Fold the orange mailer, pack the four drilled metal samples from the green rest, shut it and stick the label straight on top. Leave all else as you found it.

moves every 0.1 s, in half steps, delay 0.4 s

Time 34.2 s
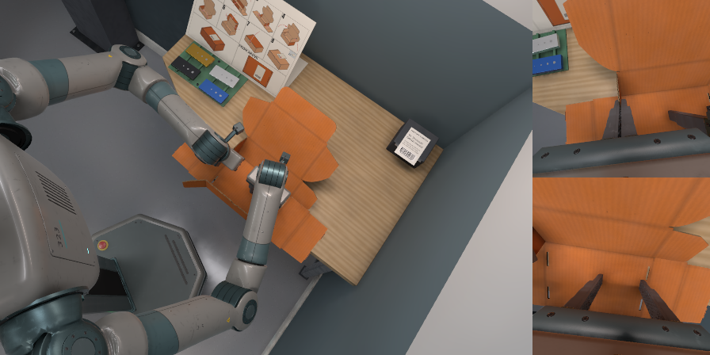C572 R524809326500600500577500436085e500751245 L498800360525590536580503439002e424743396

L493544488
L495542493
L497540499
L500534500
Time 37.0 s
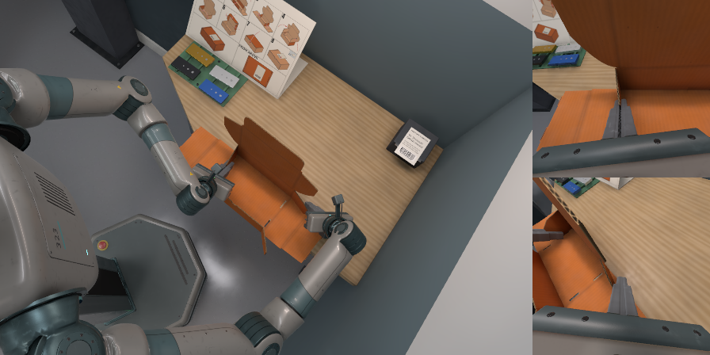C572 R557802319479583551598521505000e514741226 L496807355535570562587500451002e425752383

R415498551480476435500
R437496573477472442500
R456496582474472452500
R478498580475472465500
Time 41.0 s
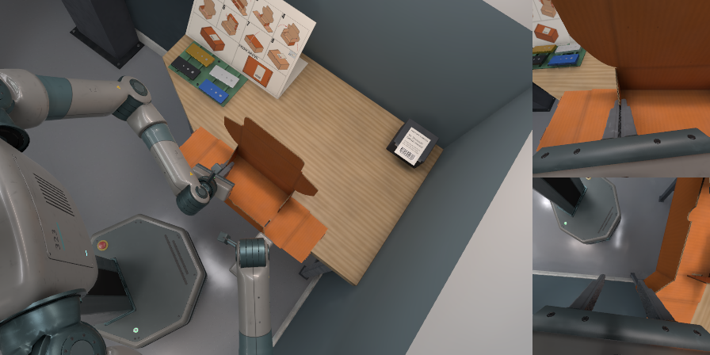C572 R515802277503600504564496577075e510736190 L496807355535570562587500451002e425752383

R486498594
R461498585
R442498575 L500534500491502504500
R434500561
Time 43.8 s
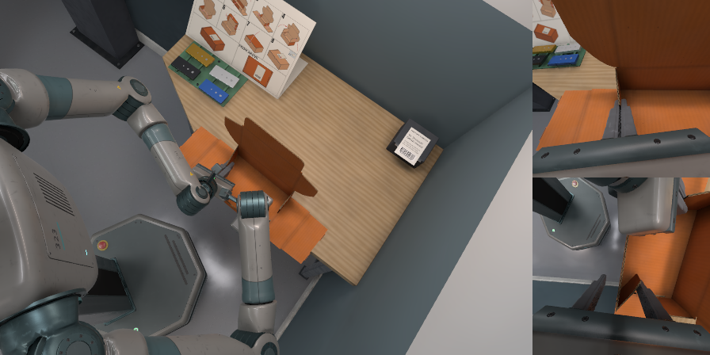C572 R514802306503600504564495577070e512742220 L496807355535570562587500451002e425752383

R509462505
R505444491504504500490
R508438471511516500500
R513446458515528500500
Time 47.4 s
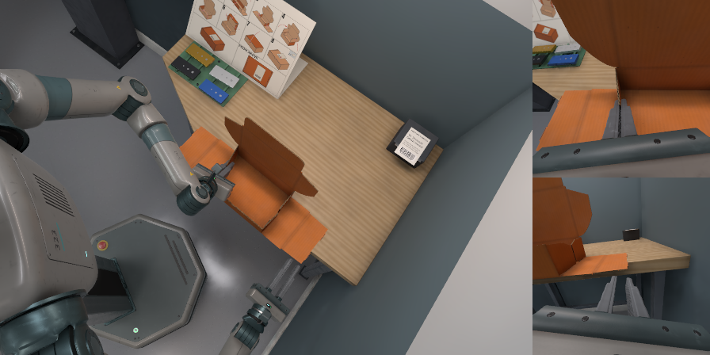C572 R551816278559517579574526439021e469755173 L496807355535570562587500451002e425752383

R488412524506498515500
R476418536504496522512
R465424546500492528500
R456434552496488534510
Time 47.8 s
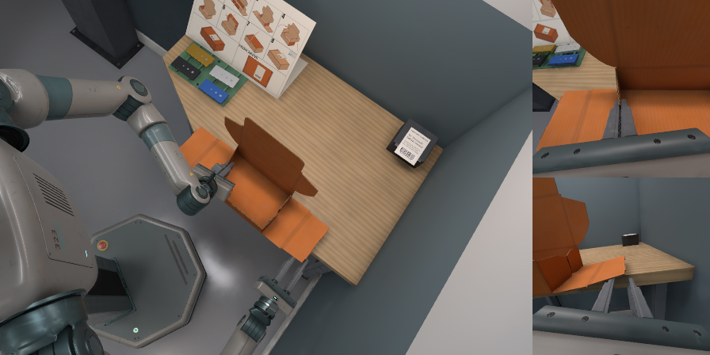C572 R554809281560517578574527438029e469754172 L496807355535570562587500451002e425752383

R450442557492486538500
R444452559488484539505
R439462563488482539500
R442472564490480539500
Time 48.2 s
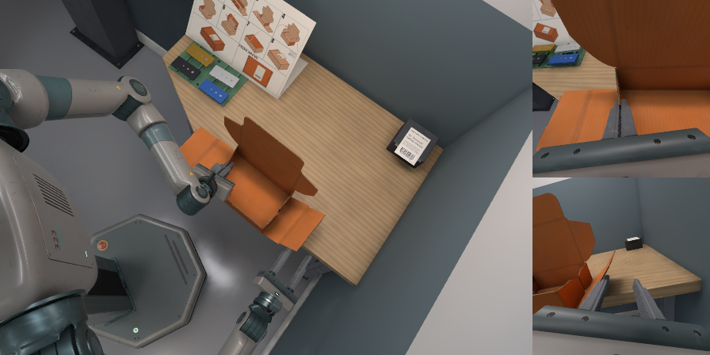C572 R551795285556521580571536440055e465753169 L496807355535570562587500451002e425752383

R451484571489482532500
R464496577488484524500e545516558
R478508584488486518500e542524573
R489516586488488513500
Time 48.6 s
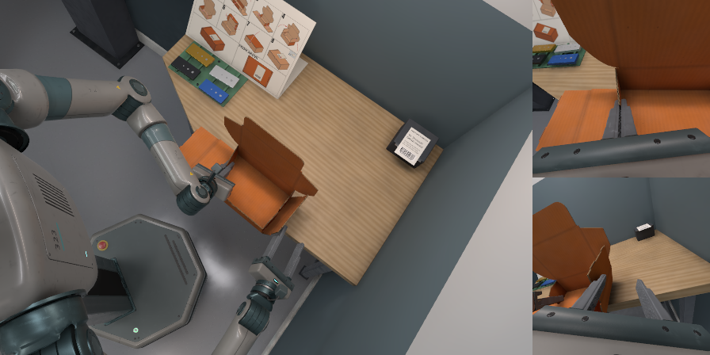C572 R543786295543536583567548444070e464755171 L496807355535570562587500451002e425752383

R501524588489490511500
R508526583490492508500
R509520561493494505500
R505514535494496502500
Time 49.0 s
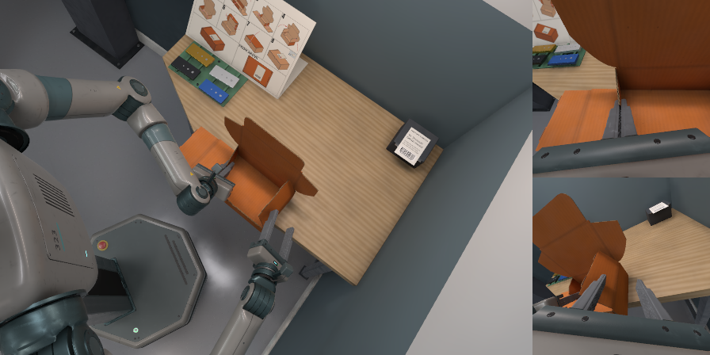C572 R536785306529547583564555447070e471757179 L496807355535570562587500451002e425752383

hold
hold
hold
R503516518485500480500
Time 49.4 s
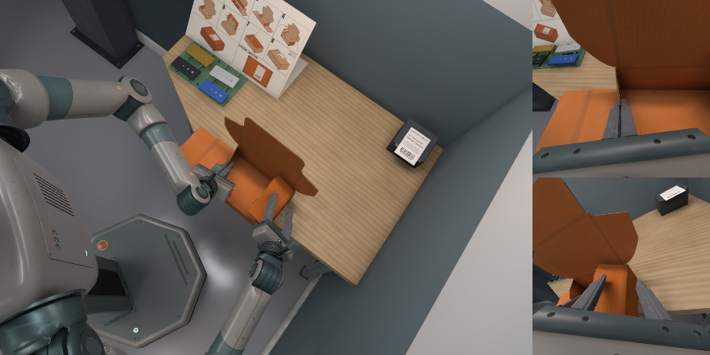C572 R537788319522552583564556447070e477760192 L496807355535570562587500451002e425752383

R505530535473502459497
R508538542466502447500
R513540538467504444494
R519540525472504451500
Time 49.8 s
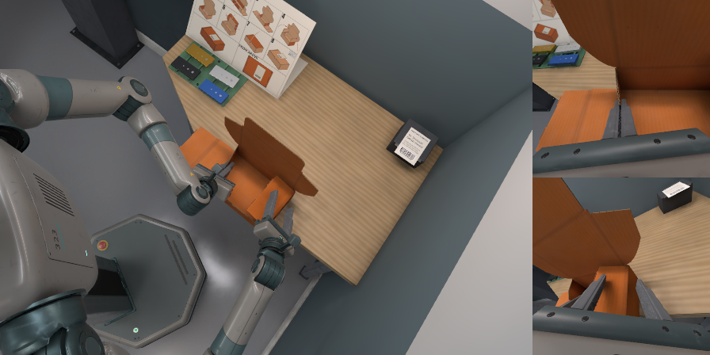C572 R537789320522553582564556447070e478761194 L496807355535570562587500451002e425752383

R519542514477504458490
R517538506480504467500
R516536502483502474488
R516528498486500482500
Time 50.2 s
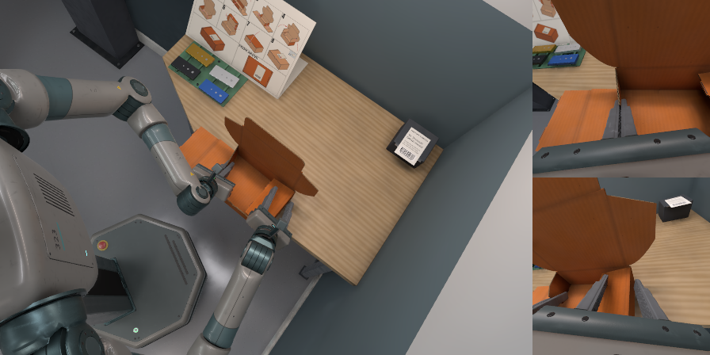C572 R538794325535558573574531440061e474765202 L496807355535570562587500451002e425752383

R517524493490500487487
R516516491
R512510493497500497490
R514508492497502499487
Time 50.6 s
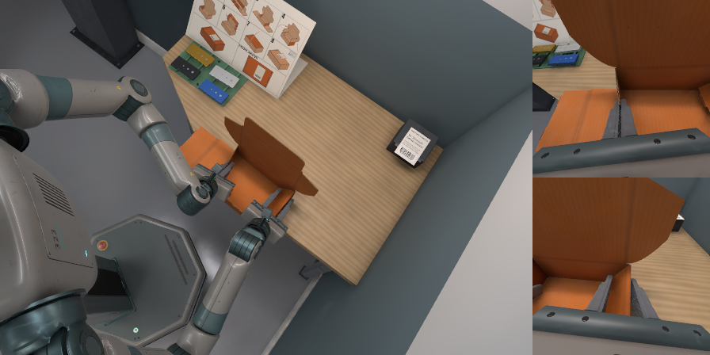C572 R540799327549558566577507437039e468768208 L496807355535570562587500451002e425752383

R512506493496502500490
R510506494495502498490
R509504494495502498490
R507504495494502496491
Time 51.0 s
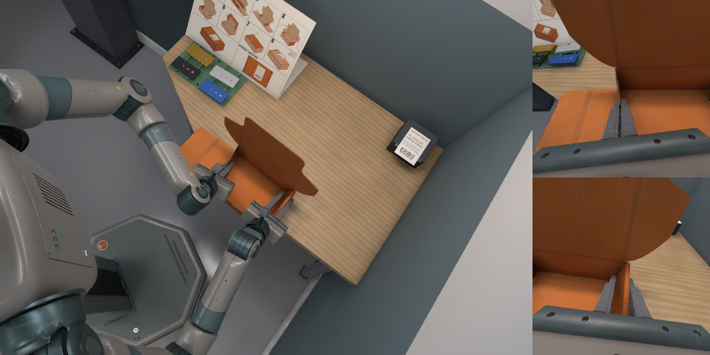C572 R542801326551557565578502437023e468768208 L496807355535570562587500451002e425752383

R507506497492502497491
R506506498492502497492
R504508499495500498493
R502508499496500500495
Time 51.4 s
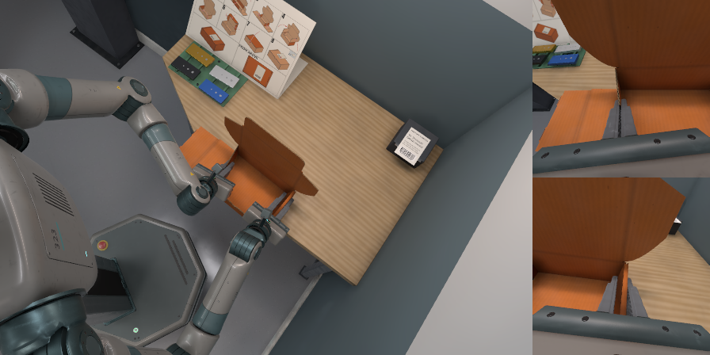C572 R543801325551556565578503437017e468768208 L496807355535570562587500451002e425752383

hold
R501508502498500501500
hold
hold
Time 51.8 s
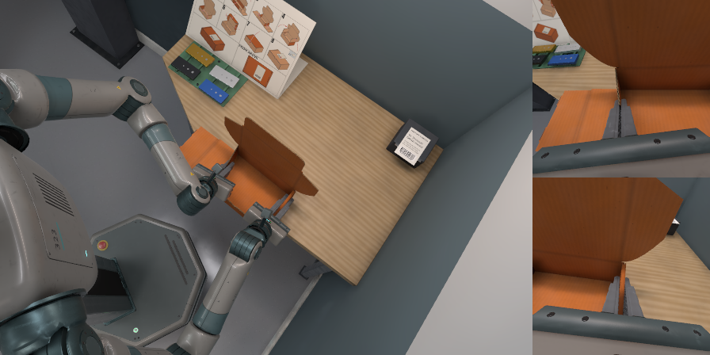C572 R543800325552557564577500437009e468768208 L496807355535570562587500451002e425752383

hold
R501518502
R500530500
R500542500
R500554500
R500564500
R500570500
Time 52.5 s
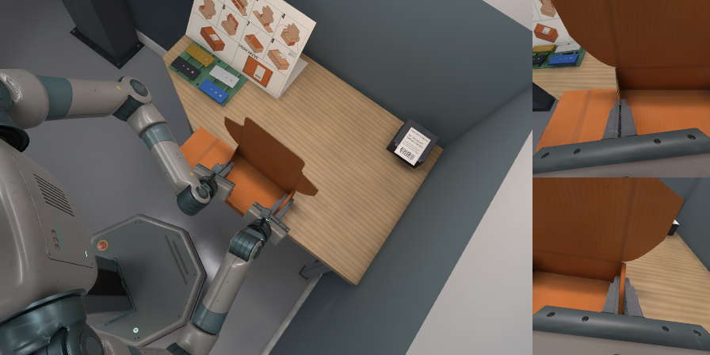C572 R543800325552557563577500437009e468768208 L496807355535570562587500451002e425752383

R500566500
hold
R500548500497500503495
R501546502499500503495
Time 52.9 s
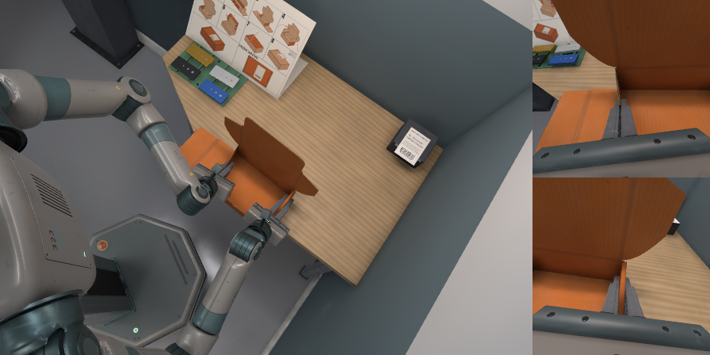C572 R543802325553556564577500436009e468768208 L496807355535570562587500451002e425752383

hold
hold
hold
hold
L496514501491502504523
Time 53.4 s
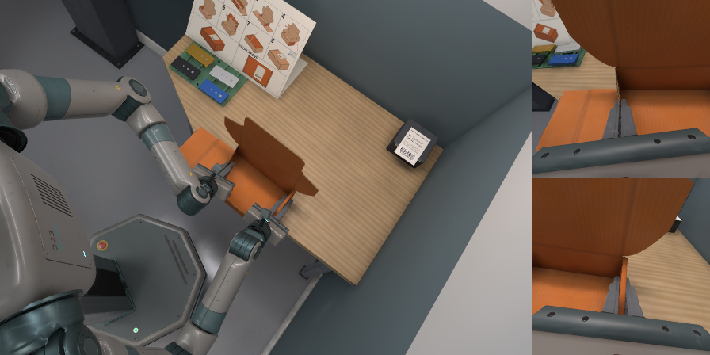C572 R543804325552557563577500437009e468768209 L496807355535570562587500451002e425752383

L496492500489502504500e495490519
L484456487476508510500e490478540
L473420476465514514500e487468555
L465392462455520518500e486464562
L455394451454522519500e485468553
L442416441456518524500
L427448430460514529492e498488516
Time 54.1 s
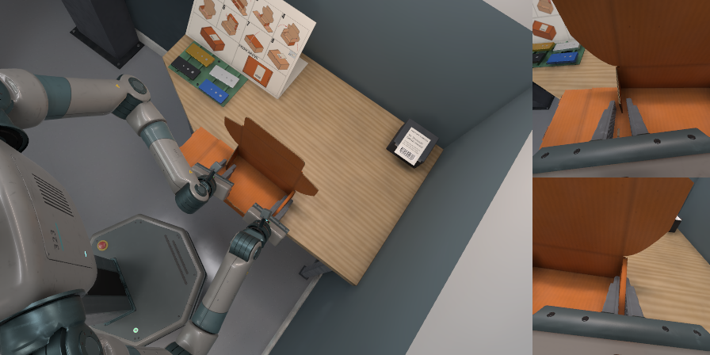C572 R543804325552557563577500437009e468768208 L495806354535573558586500449025e425751385

L413476418464510534500e515482511
L407494412465508536492e528470517
L408510416467506537500e532466522
L416528426469506536492e525466524
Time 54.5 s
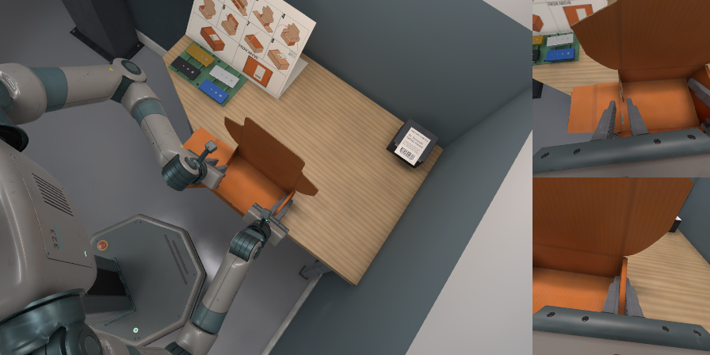C572 R543804325552557563577500437009e468768208 L488789347532588535581494441025e422746394

L444564451473504530500e511464532
L471594481477502524500e487476533
L485594521483500516500e463482541
L487572553e444484548
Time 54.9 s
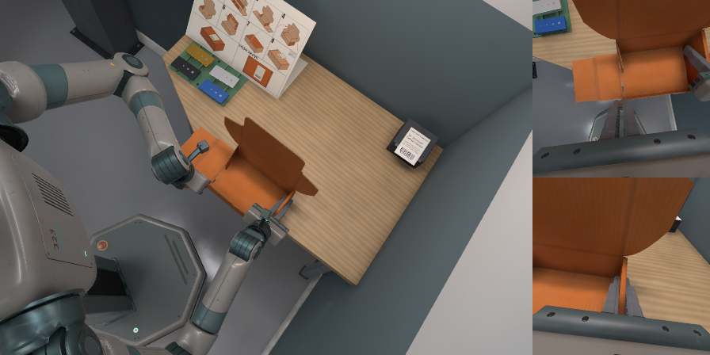C572 R543804325552557563577500437009e468768208 L473786333516598515578497437008e425743396

L494542576493500505500
L505520587
L529508588
L552504581
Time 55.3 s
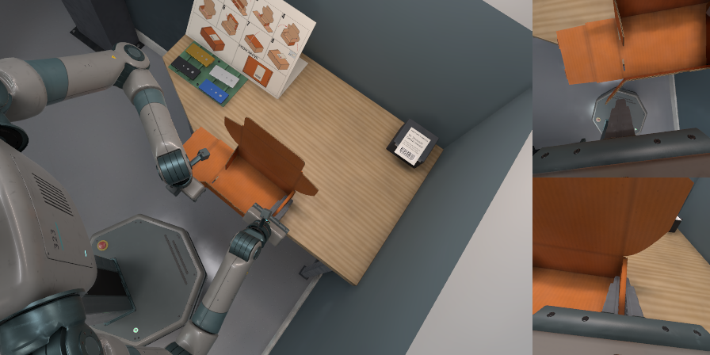C572 R543804325552557563577500437009e468768208 L466798328502600503577500436000e425738401

L570502562
L585502541
L593502517e556486484
L593502491
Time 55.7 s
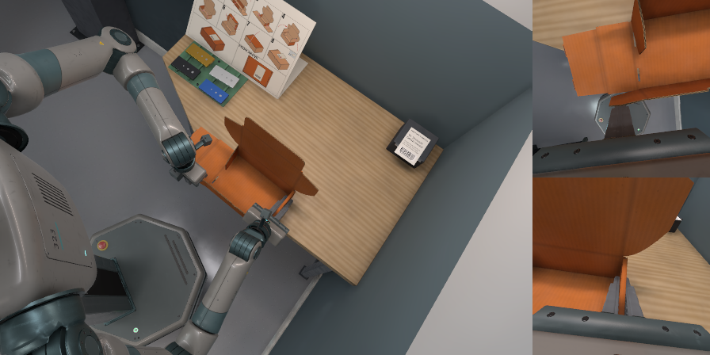C572 R543804325552557563577500437009e468768208 L466803341500600500577500436000e417734410

L587500465
L575502444
L555500433
L535502426
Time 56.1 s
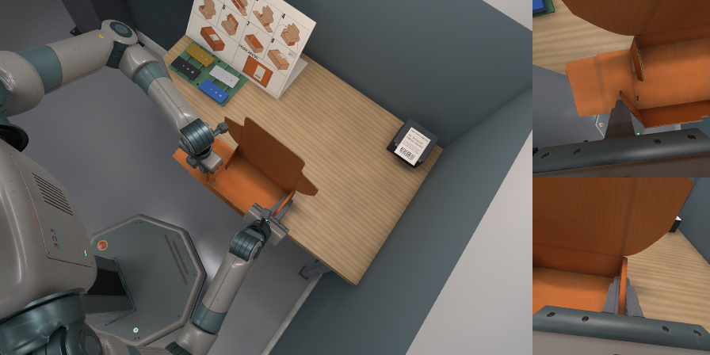C572 R543804325552557563577500437009e468768208 L477803348500600500577500436000e421730411

L516502431
L503502443
L499502466
hold
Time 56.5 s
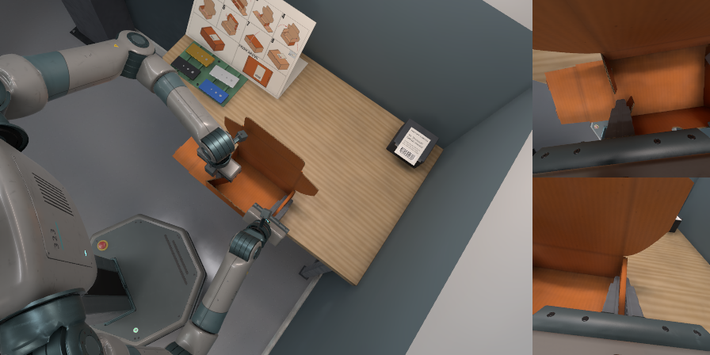C572 R543804325552557563577500437009e468768208 L490803341500600500577500436000e432731403

hold
L502496495
L503468501e508484510
L504438505e512472519
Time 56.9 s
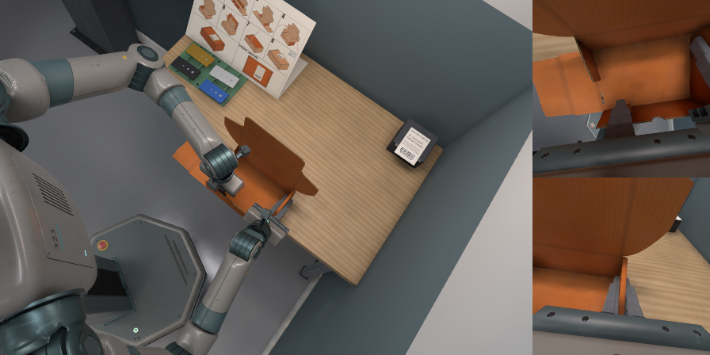C572 R543804325552558563577500437009e468768208 L491803332500600500577500436000e437734396

L498416512500500494500e506464532
L487416520499500487510
L465434527503500475500
L449452529504500466500
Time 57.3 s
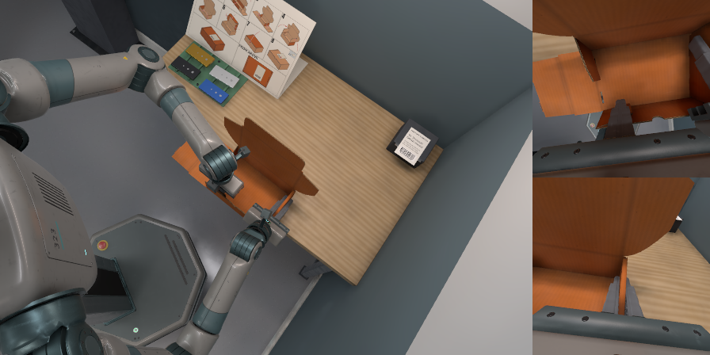C572 R543804325551558564578500437009e468768208 L491801331500600501577500436000e438733397

L455472522503500471500
L473486513
hold
hold
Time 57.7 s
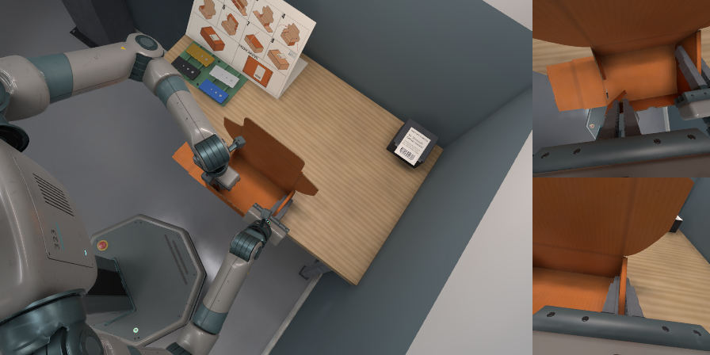C572 R543804325552558563578500437009e468768208 L488787334510600501577493436010e433729404

R502544499
hold
hold
hold
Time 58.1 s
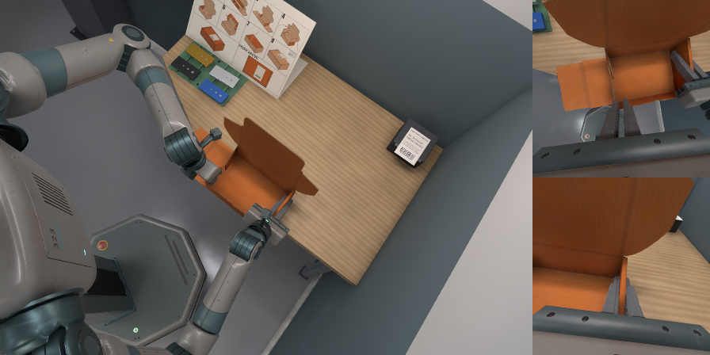C572 R543804325552558563578500437009e468768208 L483785336520598502575486436010e428729407

L503502503
L506504504
hold
hold
hold
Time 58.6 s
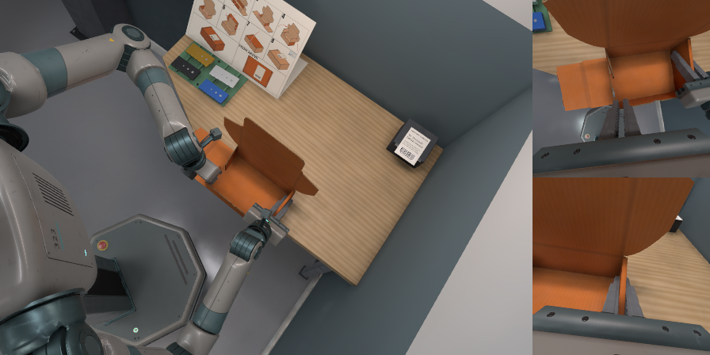C572 R543805325551558563578500437009e468768208 L483785336520598502576486436010e428729408

L478514530497496486500
L451526561493492473500
L427536586491490461500e300492580
L420536595490490454500e273476578
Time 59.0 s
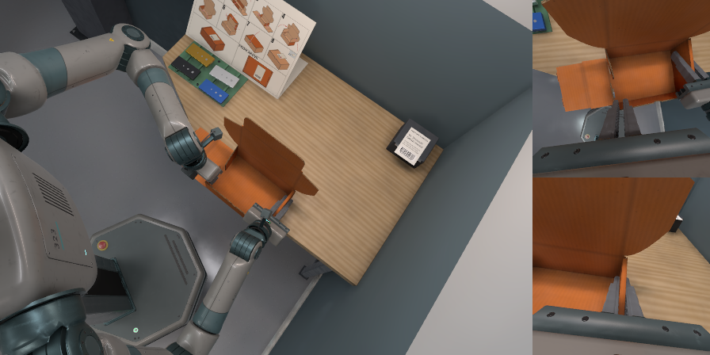C572 R543805325551558563578500437009e468768208 L483785336520598502576486436010e428729408

L418536596490490452500e264456567
L421536594490490452500e268442550
L424540591488492453500
L430548588488492455500
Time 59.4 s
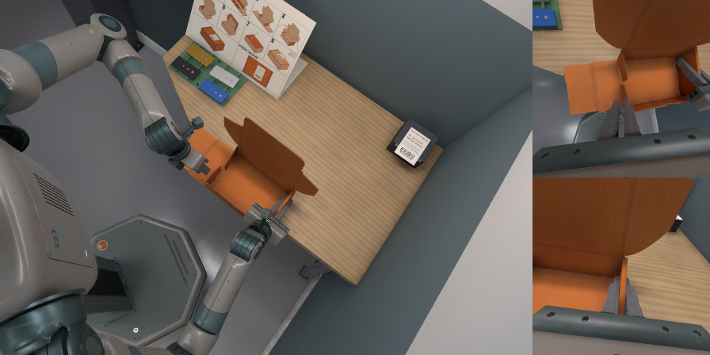C572 R543805325551558563578500437009e468768208 L474790348537593500575470441010e402729418

L437560585485494457500
L446572580484494459500
L458582567484496465500
L468586554484496470500e418524456
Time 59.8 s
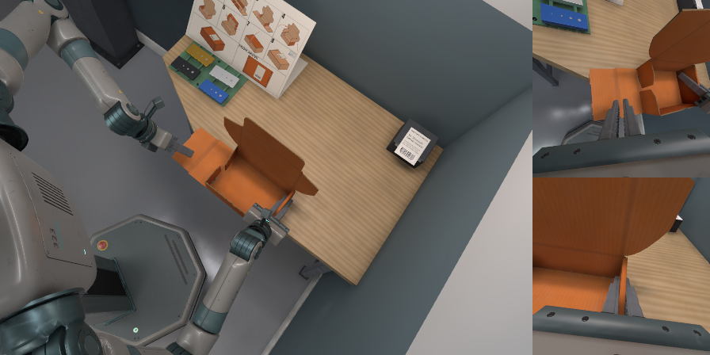C572 R543805325551558563578500437009e468768208 L463795361558582497568450447010e375722425

L488586529487498477500e438554441
L510582503490500485500e456580429
L535564480494500491500e481586430
L552540464496498495500e504576447
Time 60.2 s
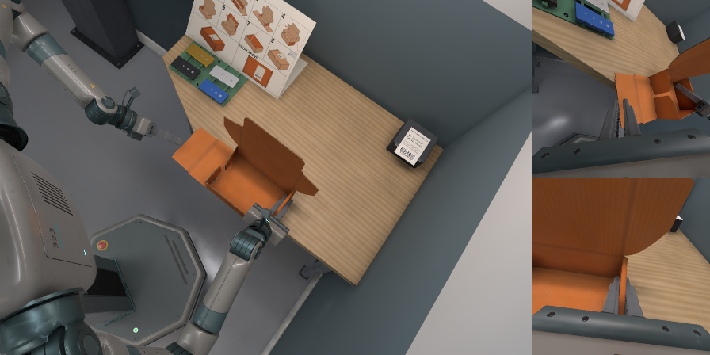C572 R543805325551558563578500437009e468768208 L454808375576564492555430455010e347716422

L552500464e519542477
L539458474500498500512
L526424485505496502500
L527404483510492503520
